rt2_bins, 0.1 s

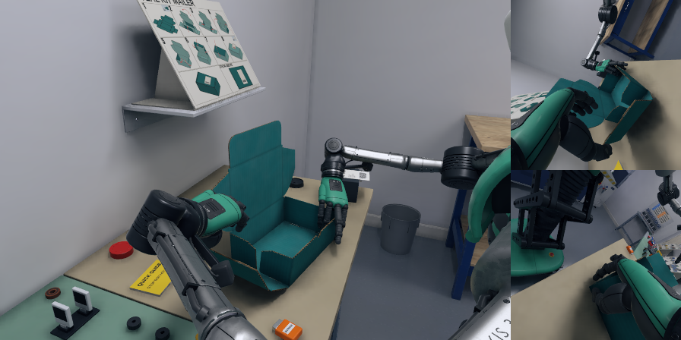R 479 -128 18, 4 17 -98, -69 72 9, 49, tips 15 53 118, 20 86 127, 4 148 107, -12 57 121, -25 61 109. L 486 267 166, 45 -34 -83, 6 94 -35, 67, tips 15 -6 124, 21 -88 125, 4 -87 125, -12 -89 121, -28 -88 109. Base. Camera 66 636 521, 63 -69 -37, -74 -68 1

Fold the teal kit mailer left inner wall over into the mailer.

0 128 128 128 128 128 128 165 128 128 128 128 128 128 128 127 130 128 128 128 128 128 128 127 133 123 124 127 127 88 128 125 128 128 130 128 128 129 128 128 129 128 128 128 128 128 128 128
